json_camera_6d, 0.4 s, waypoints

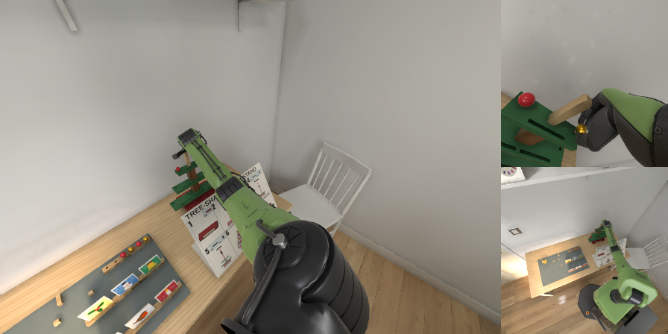R -269 -55 845, 17 54 82, -57 -63 53, 14, tips 15 31 124, 23 61 125, 6 59 126, -11 43 56. Base. Head -60 39. Camera 757, 0 -78 -63
{"arm": {"position": [-0.269, -0.055, 0.845], "rotation": [-0.802, 0.561, -0.207, -0.574, -0.626, 0.527], "gripper": 0.014, "thumb": [0.015, 0.031, 0.124], "index": [0.023, 0.061, 0.125], "middle": [0.006, 0.059, 0.126], "ring": [-0.011, 0.043, 0.056]}, "base": [0.000, 0.000, 0.000], "head": [-1.053, 0.677]}

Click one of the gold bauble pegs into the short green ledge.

{"arm": {"position": [-0.268, -0.053, 0.847], "rotation": [-0.797, 0.569, -0.202, -0.581, -0.632, 0.512], "gripper": 0.000, "thumb": [0.016, 0.038, 0.122], "index": [0.022, 0.056, 0.123], "middle": [0.006, 0.057, 0.125], "ring": [-0.011, 0.043, 0.056]}, "base": [0.000, 0.000, 0.000], "head": [-1.051, 0.677]}
